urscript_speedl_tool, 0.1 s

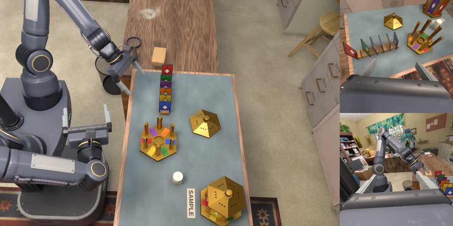R -222 766 474, -24 7 97, 97 12 23, 110. L -93 942 730, 59 75 -30, -42 -3 -91, 110. Base. Camera 1100, 5 85 53, 100 -6 0

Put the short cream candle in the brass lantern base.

speedl(in_tool([0.000, 0.000, 0.000, 0.00, 0.00, 0.00]), a=5) # right
rq_move(0) # right
speedl(in_tool([0.096, -0.013, 0.035, -0.07, 0.06, 0.10]), a=5) # left
rq_move(0) # left
set_base([0.000, 0.000, 0.00])
